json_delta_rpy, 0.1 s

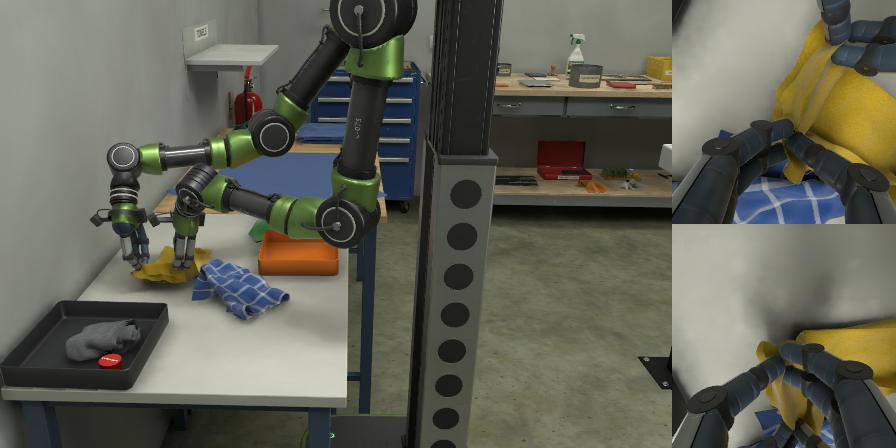R 605 -2 66, -13 -3 -99, -3 -100 4, 0, tips 0 -7 145, 12 6 147, -12 4 147. L 508 1 65, 21 0 -98, 40 -91 8, 0, tips 0 11 144, 12 0 146, -12 -2 146. Base. Camera 141 1305 686, 0 -93 -37, -100 -1 1

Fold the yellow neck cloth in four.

{"right": {"position": {"x": -0.2, "y": -7.1, "z": 4.0}, "rotation": {"roll": 0.6, "pitch": -0.1, "yaw": 0.5}}, "left": {"position": {"x": -0.2, "y": -7.0, "z": 4.0}, "rotation": {"roll": 0.2, "pitch": -0.5, "yaw": -0.7}}}
